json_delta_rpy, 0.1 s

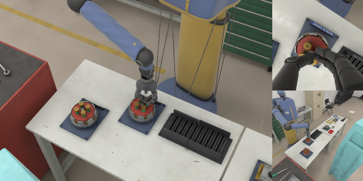R 610 120 124, 1 0 -100, -58 81 -1, 0, tips 0 -8 173, 15 2 172, -15 10 176. Base. Camera 1534 888 1749, -46 -42 -79, -65 76 -3

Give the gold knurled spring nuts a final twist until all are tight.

{"arm": {"position": {"x": 0.3, "y": 0.1, "z": 2.0}}}
